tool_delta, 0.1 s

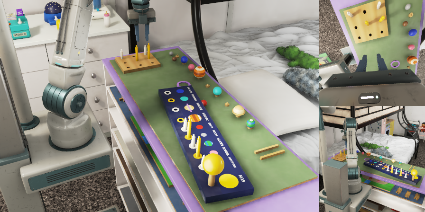R -79 572 1389, 0 100 0, 97 0 23, 29. Base. Camera 754, -1 56 83, 100 1 0

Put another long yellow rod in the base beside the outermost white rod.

R557494508 B500500500
